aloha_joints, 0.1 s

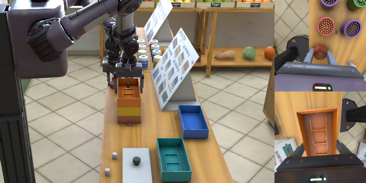R joints 120 0 -128 107 -46 19 -67, 394 19 111, 0 0 -100, -99 15 0, 99. L joints 96 65 -123 119 -63 -11 -138, 366 281 22, 0 0 -100, 99 -15 0, 42. Torso joints 770. Base. Camera 137 -1403 840, 18 87 -45, 98 -19 2
[1.668, 1.131, -2.154, 2.070, -1.104, -0.196, -2.416, 0.38, 2.099, -0.001, -2.230, 1.866, -0.807, 0.333, -1.175, 0.90, 0.770, 0.000, 0.000, 0.000]

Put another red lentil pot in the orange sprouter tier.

[1.669, 1.131, -2.154, 2.069, -1.105, -0.195, -2.416, 0.29, 2.099, -0.004, -2.231, 1.866, -0.809, 0.330, -1.173, 1.00, 0.770, 0.000, 0.000, 0.000]
